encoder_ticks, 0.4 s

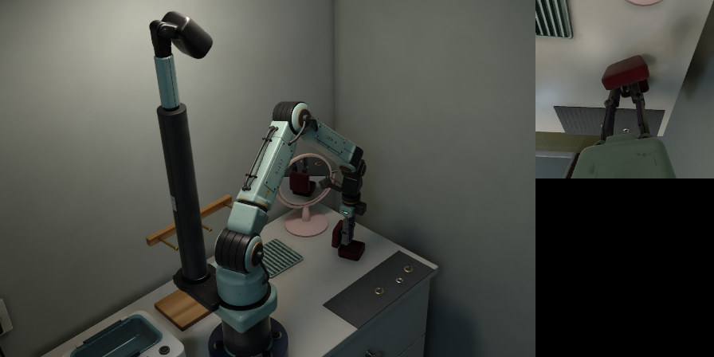R joints -21 49 -20 98 -22 35 -86, 401 76 62, -3 6 -100, 96 28 -1, 17. Camera -626 -826 1098, 55 64 -53, 73 -68 -6
1814,2602,1821,3158,1795,2441,1067,17

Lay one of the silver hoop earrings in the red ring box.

1816,2632,1824,3125,1780,2440,1029,12
